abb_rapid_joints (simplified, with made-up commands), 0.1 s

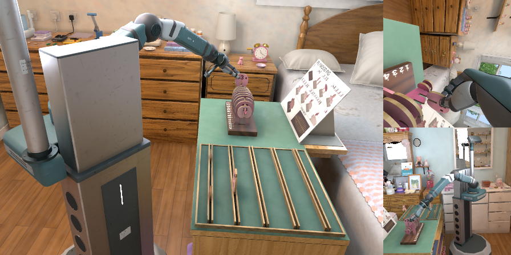R joints 95 58 61 1 -66, -40 -816 194, -60 -51 -62, 66 -75 -3, 1, tips 15 40 124, 21 57 125, 4 56 125. Torso joints 591. Base. Camera -803 442 706, 56 -67 -49, -76 -65 3
MoveAbsJ [95.3,58.3,61.3,1.2,-65.7], v10, fine, tool0;
g_MoveTo 0.7;
Set_thumb [15.2,40.3,124.4];
Set_index [20.7,56.5,125.0];
Set_middle [4.0,55.5,125.4];
Set_torso [591.3];
Set_base [0.0,0.0,0.0];

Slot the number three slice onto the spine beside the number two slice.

MoveAbsJ [95.3,59.7,61.2,-0.1,-65.7], v100, fine, tool0;
g_MoveTo 0.0;
Set_thumb [17.0,56.0,118.0];
Set_index [20.2,46.9,121.2];
Set_middle [4.3,49.7,122.6];
Set_base [-0.1,0.0,0.0];
